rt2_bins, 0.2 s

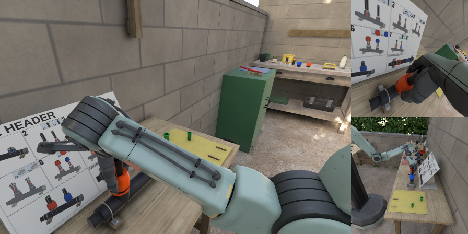R 661 194 110, 0 0 -100, 71 -70 0, 53, tips 19 18 149, 31 90 150, 8 90 150, -13 52 68. Base. Camera 287 359 475, 63 -65 -43, -71 -70 2

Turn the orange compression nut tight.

0 128 128 128 128 128 157 137 128 126 128 128 129 128 128 129 128 128 128 128 128 128 128
